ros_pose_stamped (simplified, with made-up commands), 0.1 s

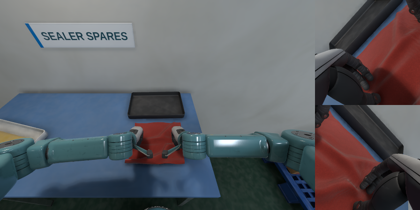R 421 -84 815, 0 0 -100, 100 8 0, 25, tips 14 21 125, 21 61 126, 4 62 125. L 419 87 815, 0 0 -100, -100 6 0, 22, tips 14 -27 125, 21 -70 125, 4 -59 125. Base. Head 0 46. Camera 154 0 1346, 70 0 -72, 0 -100 0
right_pose: {position: {x: 0.4209, y: -0.0839, z: 0.8153}, orientation: {x: 0.679, y: 0.734, z: 0.002, w: 0.002}}
right_gripper: {position: 0.0249}
right_thumb: {thumb_x: 0.0143, thumb_y: 0.0215, thumb_z: 0.1246}
right_index: {index_x: 0.0213, index_y: 0.0608, index_z: 0.1256}
right_middle: {middle_x: 0.0040, middle_y: 0.0620, middle_z: 0.1250}
left_pose: {position: {x: 0.4191, y: 0.0868, z: 0.8153}, orientation: {x: -0.684, y: 0.730, z: -0.001, w: 0.001}}
left_gripper: {position: 0.0222}
left_thumb: {thumb_x: 0.0145, thumb_y: -0.0271, thumb_z: 0.1248}
left_index: {index_x: 0.0212, index_y: -0.0695, index_z: 0.1250}
left_middle: {middle_x: 0.0043, middle_y: -0.0591, middle_z: 0.1253}
base: {forward: 0.0000, left: 0.0000, turn_left: 0.000}
head: {pan: 0.001, tilt: 0.802}

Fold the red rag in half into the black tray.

right_pose: {position: {x: 0.4219, y: -0.0839, z: 0.8123}, orientation: {x: 0.679, y: 0.734, z: 0.002, w: 0.003}}
right_gripper: {position: 0.0086}
right_thumb: {thumb_x: 0.0149, thumb_y: 0.0228, thumb_z: 0.1245}
right_index: {index_x: 0.0213, index_y: 0.0548, index_z: 0.1256}
right_middle: {middle_x: 0.0040, middle_y: 0.0575, middle_z: 0.1255}
left_pose: {position: {x: 0.4203, y: 0.0879, z: 0.8133}, orientation: {x: -0.684, y: 0.729, z: -0.001, w: 0.002}}
left_gripper: {position: 0.0203}
left_thumb: {thumb_x: 0.0156, thumb_y: -0.0276, thumb_z: 0.1246}
left_index: {index_x: 0.0212, index_y: -0.0701, index_z: 0.1250}
left_middle: {middle_x: 0.0043, middle_y: -0.0541, middle_z: 0.1253}
base: {forward: 0.0000, left: 0.0001, turn_left: 0.000}
head: {pan: 0.003, tilt: 0.802}
